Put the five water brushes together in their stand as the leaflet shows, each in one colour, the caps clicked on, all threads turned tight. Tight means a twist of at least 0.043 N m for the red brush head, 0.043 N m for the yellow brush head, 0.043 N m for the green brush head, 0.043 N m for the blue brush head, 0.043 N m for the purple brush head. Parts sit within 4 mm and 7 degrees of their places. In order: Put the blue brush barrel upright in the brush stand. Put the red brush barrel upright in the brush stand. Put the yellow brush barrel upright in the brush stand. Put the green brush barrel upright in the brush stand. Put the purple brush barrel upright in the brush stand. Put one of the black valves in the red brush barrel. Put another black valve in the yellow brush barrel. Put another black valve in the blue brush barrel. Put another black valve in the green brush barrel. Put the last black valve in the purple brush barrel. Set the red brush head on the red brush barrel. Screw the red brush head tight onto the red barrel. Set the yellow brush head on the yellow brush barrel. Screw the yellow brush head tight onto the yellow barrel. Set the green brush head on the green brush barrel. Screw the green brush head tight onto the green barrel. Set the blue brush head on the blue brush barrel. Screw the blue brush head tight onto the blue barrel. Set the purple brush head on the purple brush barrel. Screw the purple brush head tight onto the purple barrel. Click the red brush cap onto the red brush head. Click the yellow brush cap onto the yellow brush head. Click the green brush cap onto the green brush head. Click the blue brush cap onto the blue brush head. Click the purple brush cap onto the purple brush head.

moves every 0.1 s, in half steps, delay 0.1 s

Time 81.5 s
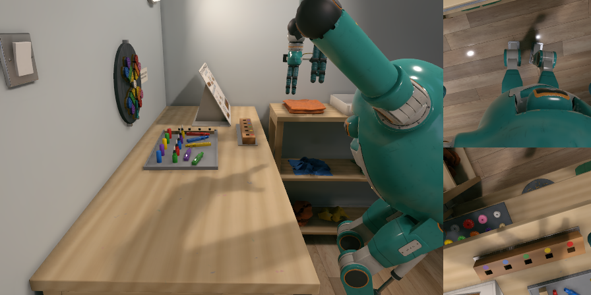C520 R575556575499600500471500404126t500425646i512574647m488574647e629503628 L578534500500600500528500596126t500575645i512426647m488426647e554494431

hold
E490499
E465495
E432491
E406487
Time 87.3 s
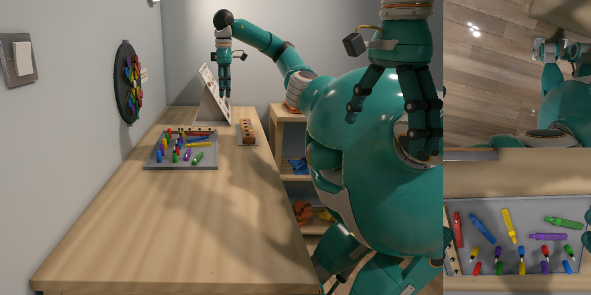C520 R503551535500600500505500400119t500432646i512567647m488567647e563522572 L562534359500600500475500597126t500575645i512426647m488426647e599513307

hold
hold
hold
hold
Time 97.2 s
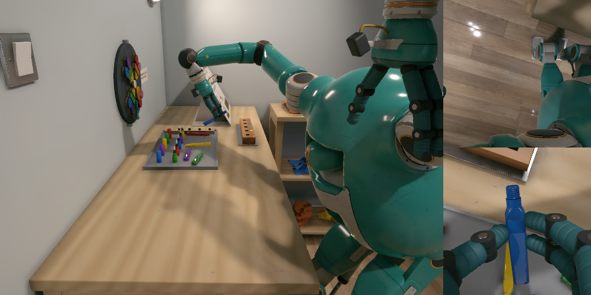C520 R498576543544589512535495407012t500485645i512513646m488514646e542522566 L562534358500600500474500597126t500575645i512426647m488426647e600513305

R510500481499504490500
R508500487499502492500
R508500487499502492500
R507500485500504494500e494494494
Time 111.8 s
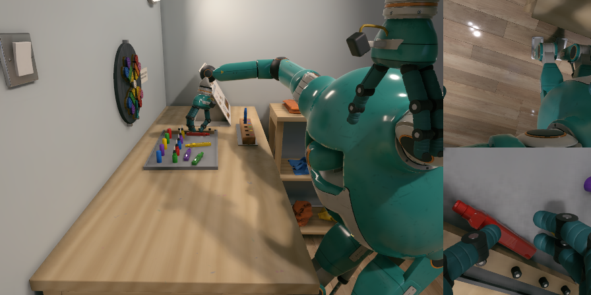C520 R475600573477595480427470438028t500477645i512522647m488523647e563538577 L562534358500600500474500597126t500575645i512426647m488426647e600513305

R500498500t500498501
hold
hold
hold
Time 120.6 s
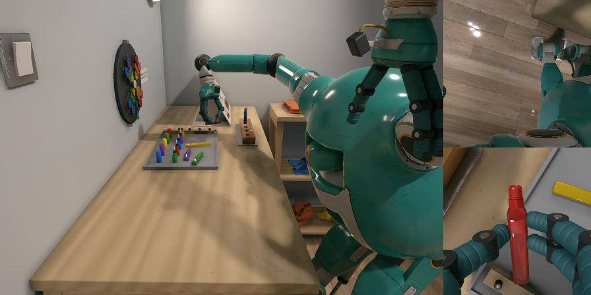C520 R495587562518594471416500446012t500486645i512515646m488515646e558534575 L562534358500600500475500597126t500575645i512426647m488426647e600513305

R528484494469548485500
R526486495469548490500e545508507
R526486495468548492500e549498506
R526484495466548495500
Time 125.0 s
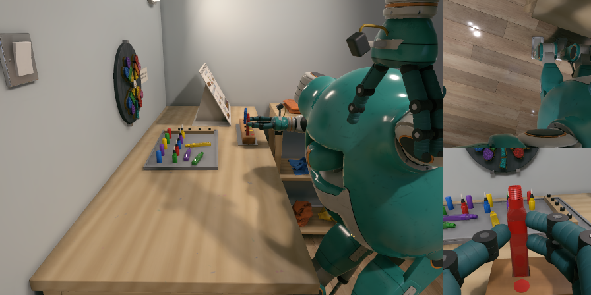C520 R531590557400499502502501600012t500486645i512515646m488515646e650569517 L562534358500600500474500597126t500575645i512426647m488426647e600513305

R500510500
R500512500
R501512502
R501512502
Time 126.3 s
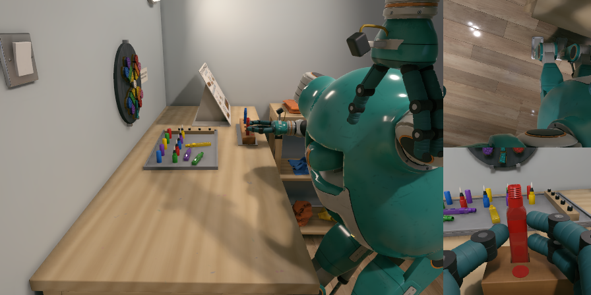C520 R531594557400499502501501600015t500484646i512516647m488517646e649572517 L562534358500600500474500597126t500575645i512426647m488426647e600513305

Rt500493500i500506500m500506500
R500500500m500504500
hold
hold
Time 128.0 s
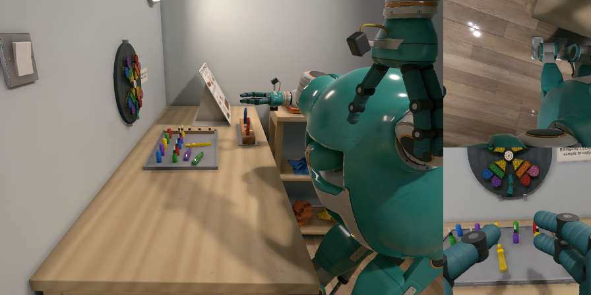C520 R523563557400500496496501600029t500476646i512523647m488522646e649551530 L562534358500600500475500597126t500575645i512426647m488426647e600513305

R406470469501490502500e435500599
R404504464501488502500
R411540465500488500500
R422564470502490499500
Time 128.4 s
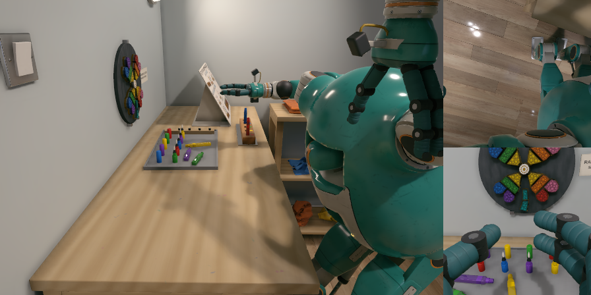C520 R503556550401499487487501599029t500476646i512523647m488522646e635551551 L562534358500600500475500597126t500575645i512426647m488426647e600512305

R437568478505492483500
R454558484508492461500
R471542491510494456500
R483526493508498463500
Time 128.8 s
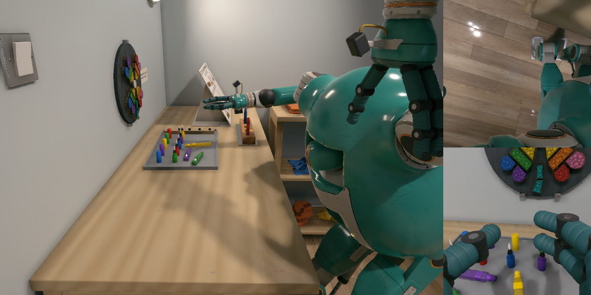C520 R489570545403512480480501598029t500476646i512523647m488522646e619551565 L562534358500600500474500597126t500575645i512426647m488426647e600513305

R488518496506500470500
R489514498505500473500e454418508
R488512502507500476500e463450504
R492510501506500481500e479490505
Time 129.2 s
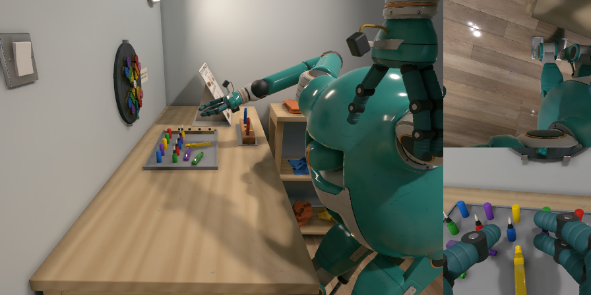C520 R485575544409536480479501598029t500476646i512523647m488522646e608529569 L562534358500600500475500597126t500575645i512426647m488426647e600513305

R496506495503498484500e487502507
R498506494501498485500
R495508498504498486500e480484503
R494508500504500486500e482496504
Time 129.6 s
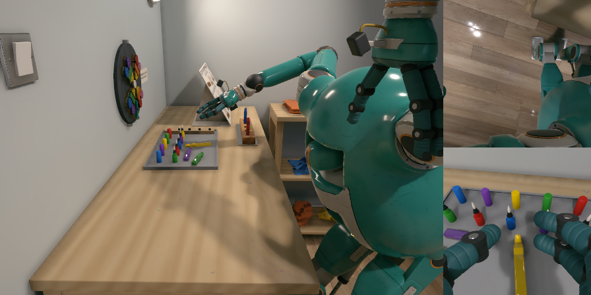C520 R484577544415549480478501598029t500476646i512523647m488522646e604526570 L562534358500600500475500597126t500575645i512426647m488426647e600513305

R495506498504500486500e483500506
R495508498505500483500e477496506
R489516498508498469500e454500514
R483524495511498454500e424510520
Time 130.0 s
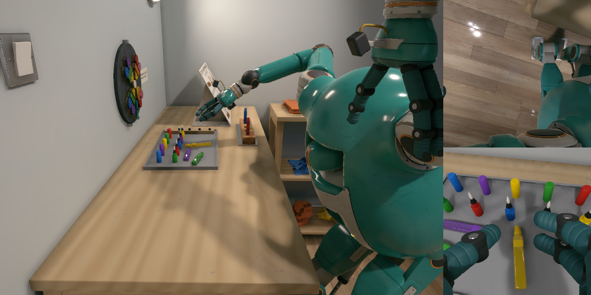C520 R483579543421558482478500597029t500476646i512523647m488522646e599525571 L562534358500600500475500597126t500575645i512426647m488426647e600513305

R481528494512498445500e400520523
R481532494514500444500e390520518
R482532496516500443500e378518509
R483536495516500443500e374516498
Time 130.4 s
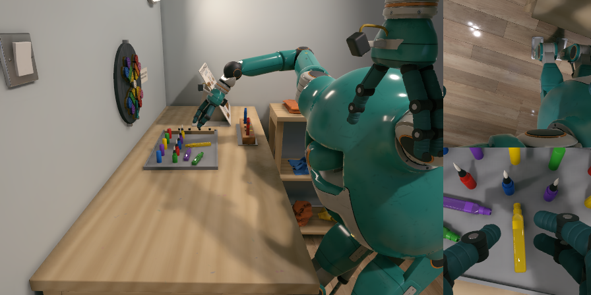C520 R480585542448585486476501597029t500476646i512523647m488522646e580528576 L562534358500600500474500597126t500575645i512426647m488426647e600513305

R483538495514500444500e376504484
R486540496515500446500e380494472
R491538499513500457500e405490470
R496532499509500471500
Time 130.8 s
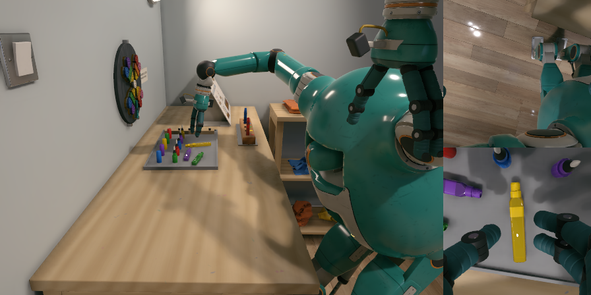C520 R477594542487599496476501597029t500476646i512523647m488522646e553530573 L562534358500600500474500597126t500575645i512426647m488426647e600513305

R498520501505502485500
hold
R500502500500500500500
hold
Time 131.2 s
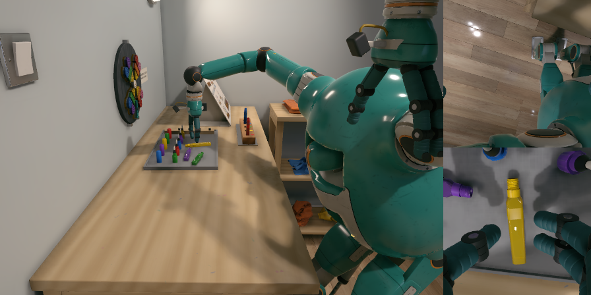C520 R477598542501600500477500597029t500476646i512523647m488522646e545528570 L562534358500600500474500597126t500575645i512426647m488426647e600513305

hold
R499502498500498500500
R499506496500496500500
R499508496501496502500
R499510498
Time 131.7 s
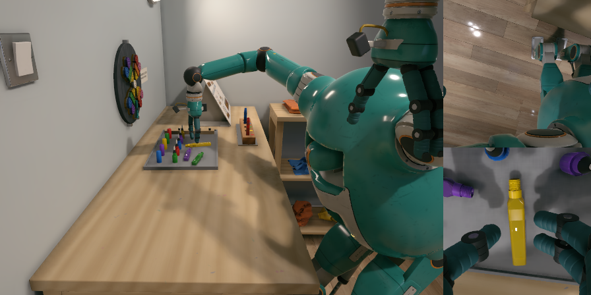C520 R477599541501600500475500597029t500476646i512523647m488522646e544528570 L562534358500600500474500597126t500575645i512426647m488426647e600513305

R500512500
R500512500
R500512500
R501512502
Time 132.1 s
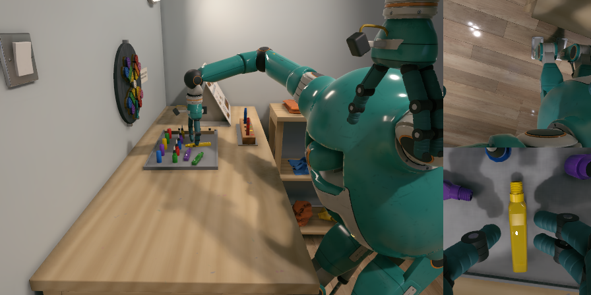C520 R477601541500600500475500597029t500476646i512523647m488522646e544528570 L562534358500600500474500597126t500575645i512426647m488426647e600513305

R501510502
R500510500
R500512500
R500510500
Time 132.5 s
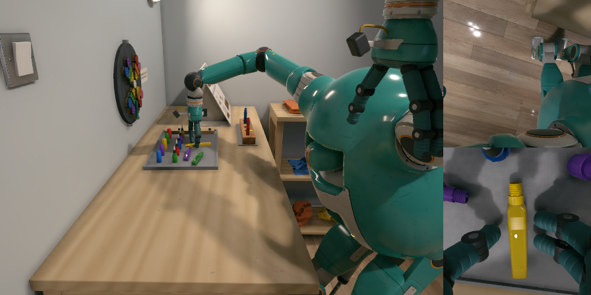C520 R477604541500600500475500597029t500476646i512523647m488522646e544528569 L562534358500600500474500597126t500575645i512426647m488426647e600513305

R500500500
hold
Rt500499500
hold
hold
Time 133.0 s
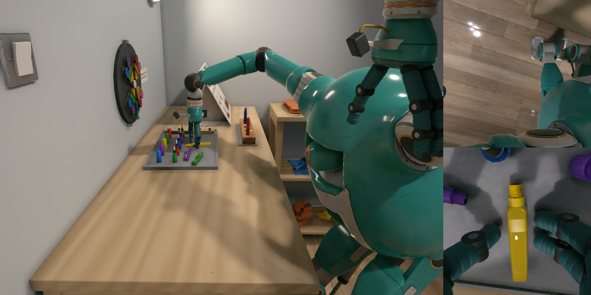C520 R477604541500600500475500597030t500476645i512523646m488522646e544528569 L562534358500600500474500597126t500575645i512426647m488426647e600513305

hold
Rt500501500
Rt500505500i500495500m500496500
hold
Rt500505500i500495500m500496500
Rt500505500i500495500m500496500
Rt500505500i500495500m500496500
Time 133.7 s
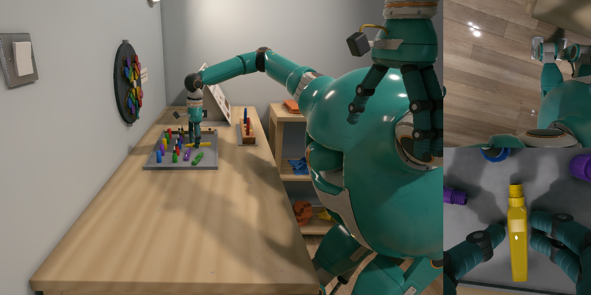C520 R477604541500600500475500597020t500481645i512518647m488519646e544528569 L562534358500600500474500597126t500575645i512426647m488426647e600513305

Rt500505500i500495500m500496500
Rt500499500i500498500m500495500
Rt500503499i500497499m500498499
Rt500510496i500493497m500494497
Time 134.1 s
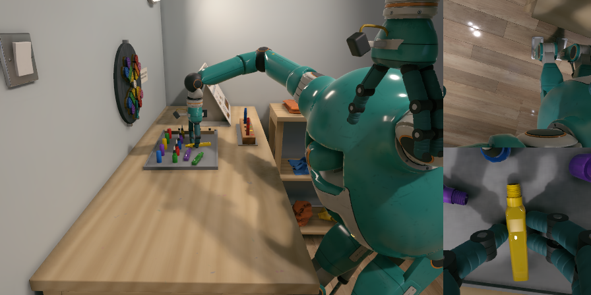C520 R477604541500600500475500597015t500483646i512515647m488515647e544528569 L562534358500600500474500597126t500575645i512426647m488426647e600513305

Rt500516493i500489495m500491496
R500494500t500516493i500488495m500489496
R500482500
R502466499496500514500
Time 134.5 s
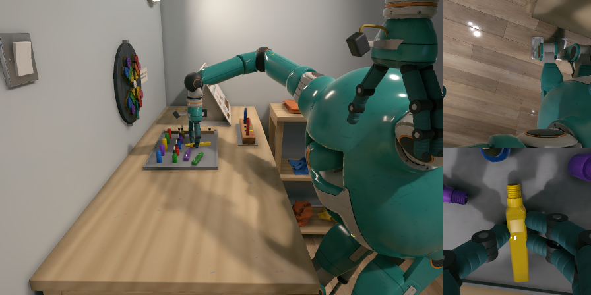C520 R477603541500600500475500597012t500486645i512514646m488515646e544528569 L562534358500600500474500597126t500575645i512426647m488426647e600513305

R504454501489502536500e578536536
R510452505486502550500e610550542
R513456506485502554500
R515460505486502556500
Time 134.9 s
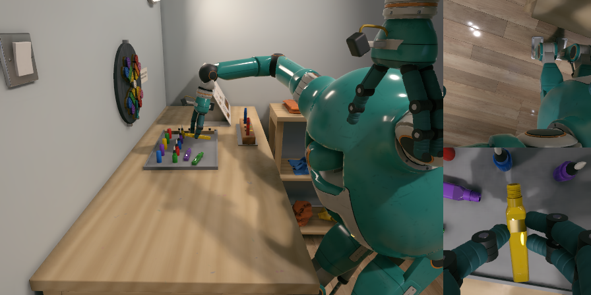C520 R478594542473596493476500597012t500486645i512514646m488515646e558534575 L562534358500600500474500597126t500575645i512426647m488426647e600513305

R514464504486502556500
R514466504486502556500
R515468505486502556500
R515468505486502556500e608582475
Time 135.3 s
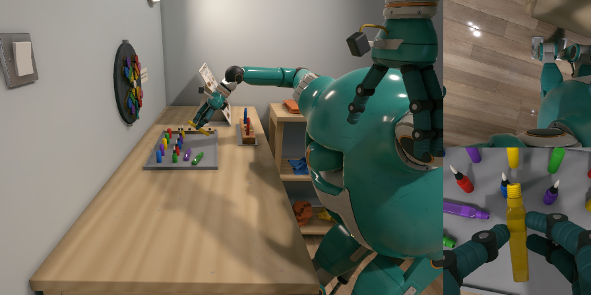C520 R480586542436576485478500597012t500486645i512514646m488515646e584548578 L562534358500600500474500597126t500575645i512426647m488426647e600513305

R515468505486502556500e599588463
R515468507486502558500e586592450
R515468507488502557500
R517468507488502555500
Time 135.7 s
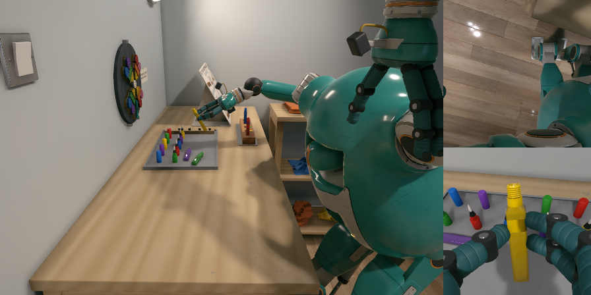C520 R482578544411541481479500598012t500486645i512514646m488515646e605567570 L562534358500600500475500597126t500575645i512426647m488426647e600513305

R519464506488502555500
R529448515489504546500
R540424524494508532500
R552414528497508516500
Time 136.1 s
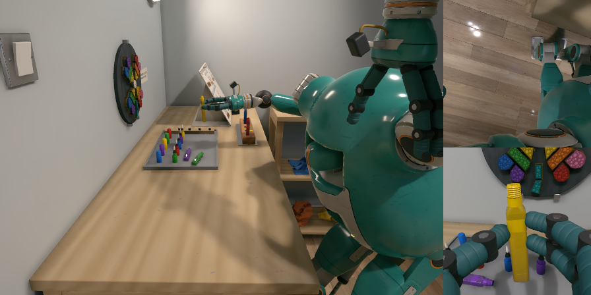C520 R488567546402505482482501598012t500486645i512514646m488515646e617579558 L562534358500600500474500597126t500575645i512426647m488426647e600513305

R562416531499508504500
R574440535500508500500
R585470542500510500500
R588504545501510502500
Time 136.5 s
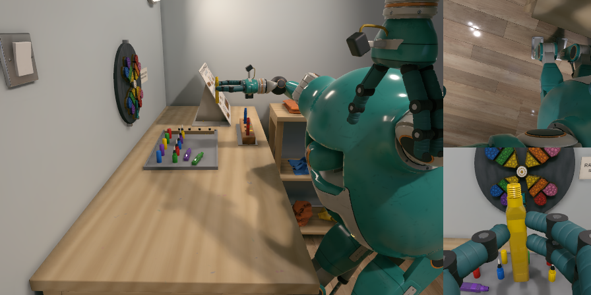C520 R503552554401501489489500599012t500486645i512514646m488515646e629575551 L562534358500600500474500597126t500575645i512426647m488426647e600513305

R587536543501508502500
R584558540498506501500
R580564540498506501500
R575568537500506500500
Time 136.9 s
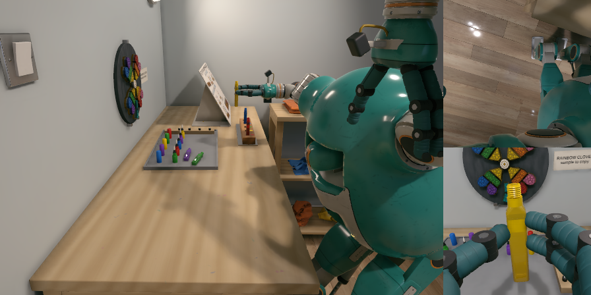C520 R522560563400500495495500600012t500486645i512514646m488515646e635590530 L562534358500600500474500597126t500575645i512426647m488426647e600513305

R568572536502506499500
R547570530500506500500
R519564523499504498500
R496552514499502498500
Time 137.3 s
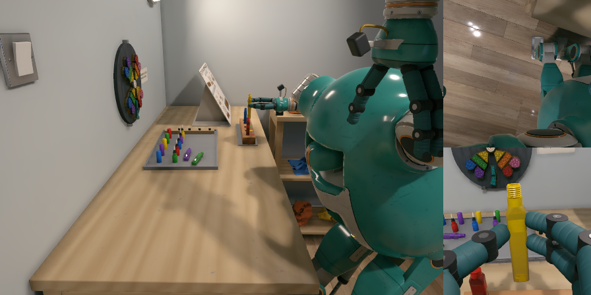C520 R534575570400500500500500600012t500486645i512514646m488515646e634600514 L562534358500600500474500597126t500575645i512426647m488426647e600513305

R486538507
R486520503
R494508500
hold
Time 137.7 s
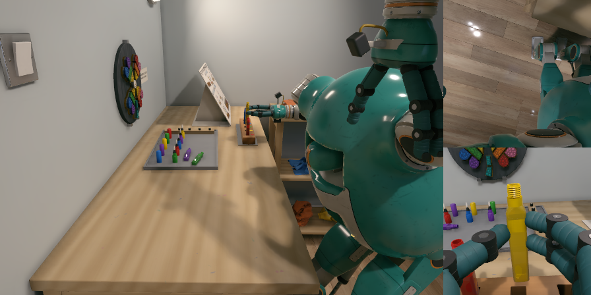C520 R532582571400500500500500600012t500486645i512514646m488515646e631603513 L562534358500600500474500597126t500575645i512426647m488426647e600513305

hold
hold
hold
Re516482503
Re525470506
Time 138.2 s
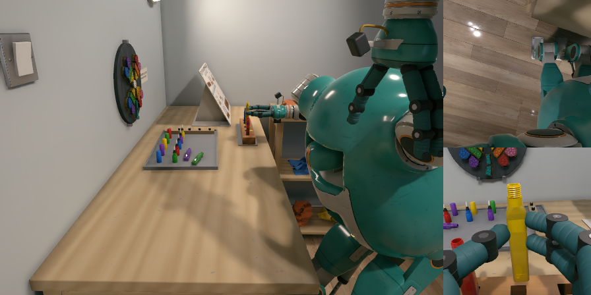C520 R532582571400500500500500600012t500486645i512514646m488515646e631603513 L562534358500600500474500597126t500575645i512426647m488426647e600513305

R500502500500502500500e520476503
R501506497498502501500e509492495
R502508495496502501500e502500489
R501510496
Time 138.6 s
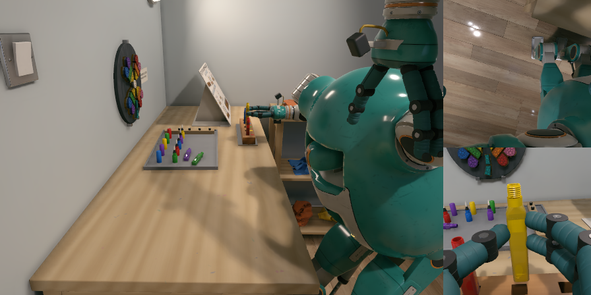C520 R532582571400500501501501600012t500486645i512514646m488515646e635599513 L562534358500600500474500597126t500575645i512426647m488426647e600513305

R499512498
R500512500
R500512500
R500512500
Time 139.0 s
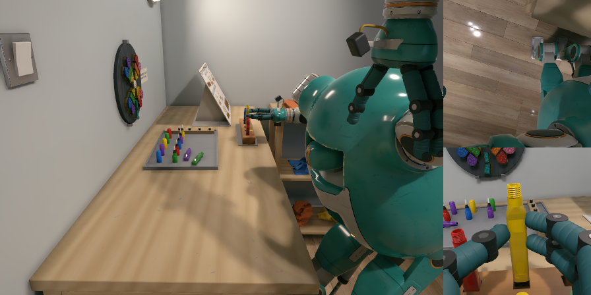C520 R532585570400500502502502600012t500486645i512514646m488515646e635600511 L562534358500600500475500597126t500575645i512426647m488426647e600513305

R500512500
R500512500
R500512500
R500512500e504496501
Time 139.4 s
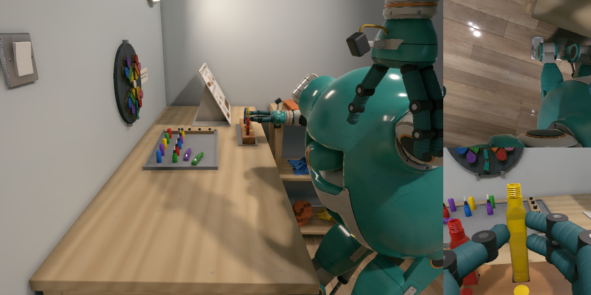C520 R532587570400500502502502600012t500486645i512514646m488515646e634601510 L562534358500600500474500597126t500575645i512426647m488426647e600513305

R500512500e507492502
R502510499e506494500
R502510499e504496499
R500512500e504496499
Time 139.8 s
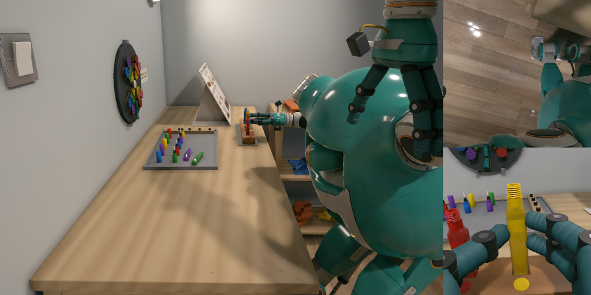C520 R532590570400500502502502600012t500486645i512514646m488515646e635600510 L562534358500600500474500597126t500575645i512426647m488426647e600513305

R501512502e503496501
R501512502e503496501
R500512500e503496501
R500512500e504496501
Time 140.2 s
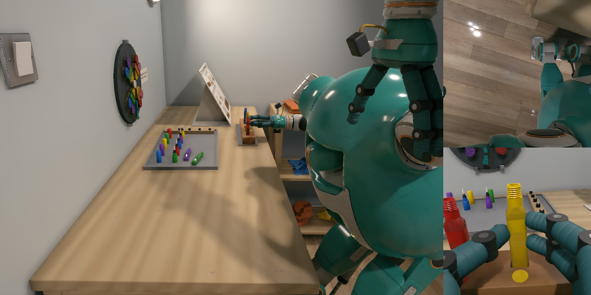C520 R532592571400500502502502600012t500486645i512514646m488515646e635600510 L562534358500600500474500597126t500575645i512426647m488426647e600513305

R500512500e504496501
R500508500
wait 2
Rt500510496i500491497m500492497
Rt500503499i500497499m500498499
Rt500499500i500501500m500501500
Rt500498500i500502500m500502500
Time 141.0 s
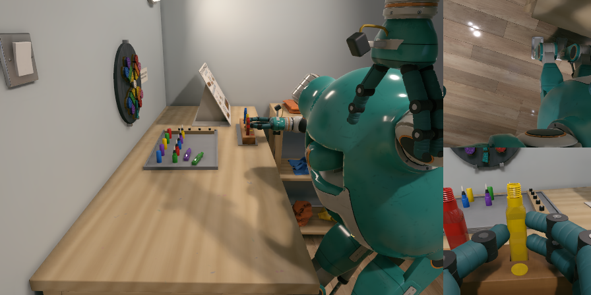C520 R532594571400500502502502600013t500485645i512514646m488515646e636599510 L562534358500600500475500597126t500575645i512426647m488426647e600513305

Rt500497500i500503500m500503500
Rt500496500i500504500m500504500
Rt500494500i500506500m500505500
hold
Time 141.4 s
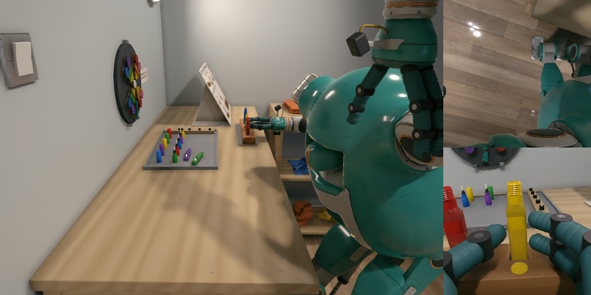C520 R532594571400500502502502600021t500481645i512519647m488519646e636599510 L562534358500600500474500597126t500575645i512426647m488426647e600513305

Rm500503500
Rt500498500
R502498499t500499500
R513492500
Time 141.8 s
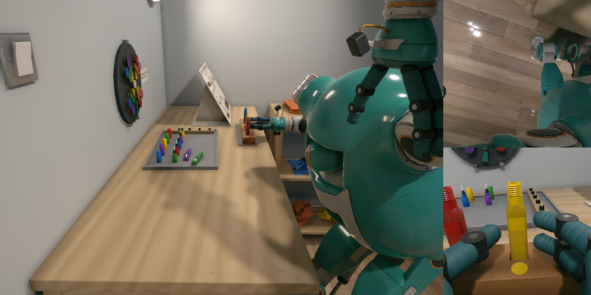C520 R532594570400500502502502600029t500476645i512522647m488523646e636599510 L562534358500600500474500597126t500575645i512426647m488426647e600513305

R523484500499498498500e519476500
R536476500500486494500e528456520
R544468499500474487500
R542460498502462480500
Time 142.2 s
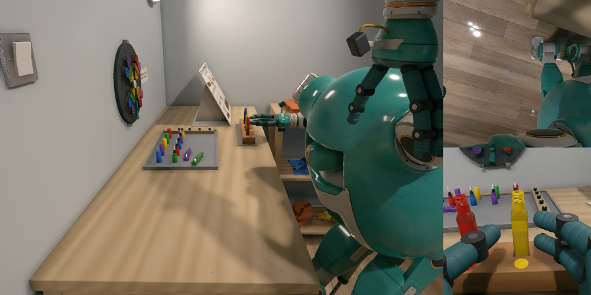C520 R538590570400503495495502600029t500476645i512522647m488523646e639594511 L562534358500600500475500597126t500575645i512426647m488426647e600513305

R531456491504454475500
R520456484508450474500
R508458480510448475500
R498460477512448474500
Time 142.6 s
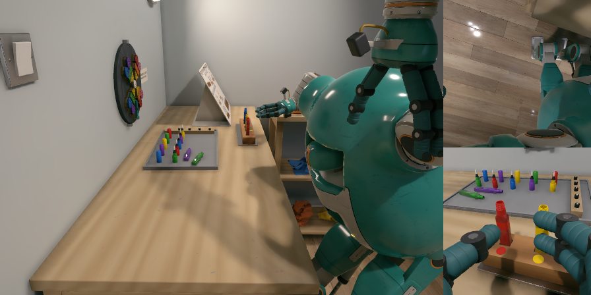C520 R544582567410521463463502593029t500476645i512523647m488523646e643578527 L562534358500600500474500597126t500575645i512426647m488426647e600513305

R491462475513450476500e465440589
R485468476515450478500e457448583
R479472476519450481500
R476474474519450483500
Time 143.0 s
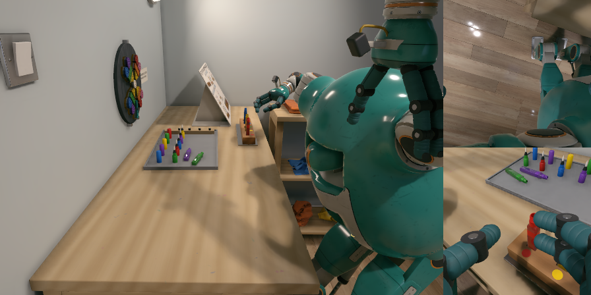C520 R543575561434541437431502572029t500476645i512523647m488523646e637565546 L562534358500600500474500597126t500575645i512426647m488426647e600513305

R474476475522450484500
R472480474523450486500
R469484473523450488500
R469488473525448491500
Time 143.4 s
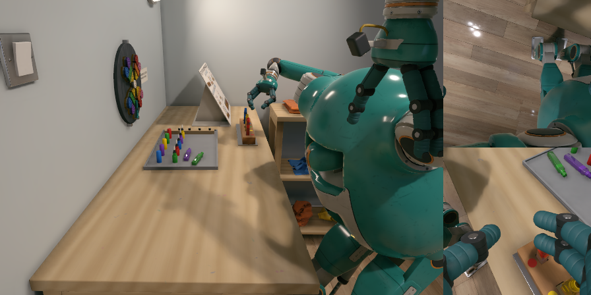C520 R538570555467558426409502542029t500476645i512523647m488523646e623553562 L562534358500600500474500597126t500575645i512426647m488426647e600513305

R470490475525448493500
R470492475526450495500
R468498475525450500500
R468500475524450502500
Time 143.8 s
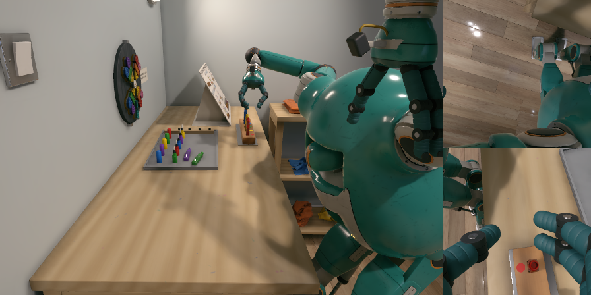C520 R532568550497573432400502506029t500476645i512523647m488523646e606544572 L562534358500600500474500597126t500575645i512426647m488426647e600513305

R468502475525450504500e422470519
R468506475525450506500
R470510476524448507500
R471512478522448509500
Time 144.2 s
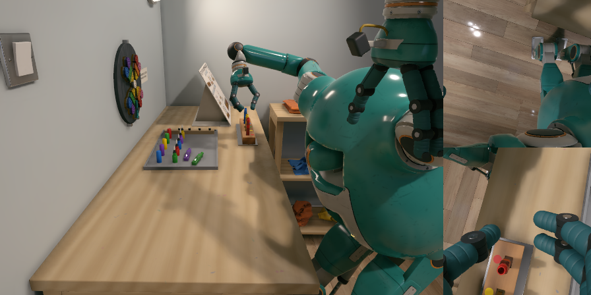C520 R525570545518585450405501468029t500476645i512523647m488523646e589539576 L562534358500600500475500597126t500575645i512426647m488426647e600513305

R471514478521448512500
R471514478518448515500
R474516480516450516500
R474516480517450517500
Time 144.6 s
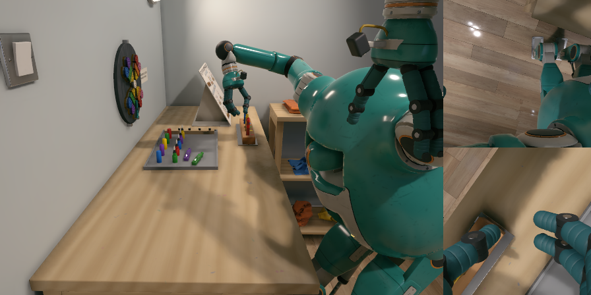C520 R519573541525593472424501435029t500476645i512523647m488523646e576537577 L562534358500600500474500597126t500575645i512426647m488426647e600513305

R474516480515448518500e463490496
R474518480510448518500e469490496
R474520480509446518500
R474520481507446519500
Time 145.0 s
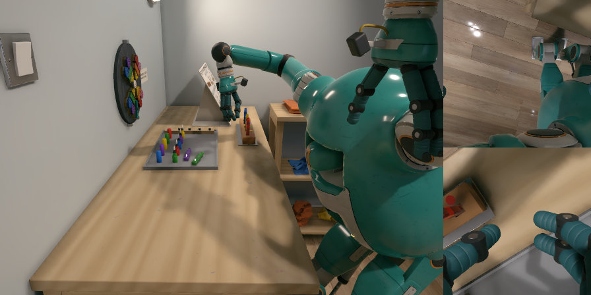C520 R513577537519598491455501411029t500476645i512523647m488523646e567535577 L562534358500600500475500597126t500575645i512426647m488426647e600513305

R474518480505448520500
R474518480503448520500
R474518480500446519500
R473518478498446513500
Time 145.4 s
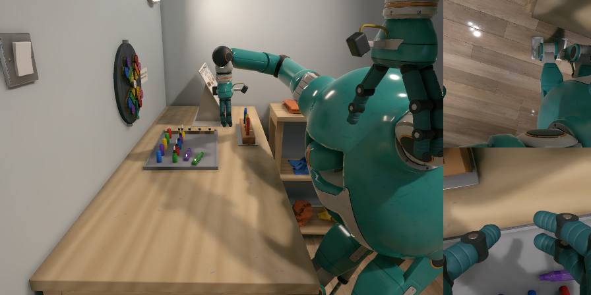C520 R507581533507600500494500400029t500476645i512523647m488523646e563536576 L562534358500600500475500597126t500575645i512426647m488426647e600513305

R470518476497444510500e479494495
R468516475498444507500e474486492
R467516473499444503500
R467514471498444501500
